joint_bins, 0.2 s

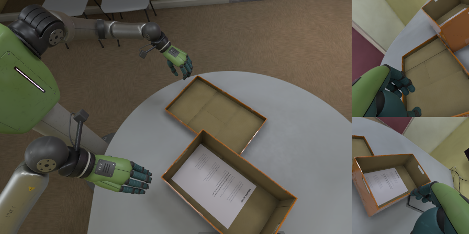R joints 74 23 -61 107 52 -92 49, 541 0 354, 0 0 -100, 92 38 0, 96, tips 15 -12 123, 21 106 124, 4 106 125, -13 107 122, -28 104 102. L joints -25 43 34 120 54 -63 -1, 410 472 178, 16 -2 -99, -99 0 -16, 31, tips 16 -26 123, 21 -70 125, 4 -73 125, -12 -75 122, -28 -76 109. Camera 749 7 918, -29 33 -90, 84 53 -8

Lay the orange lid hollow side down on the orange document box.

128 128 128 128 128 128 128 255 128 128 128 128 128 128 128 128 128 128 128 128 128 128 128 119 120 123 114 143 153 92 100 128 128 128 128 128 128 128 128 128 128 128 128 128 128 128
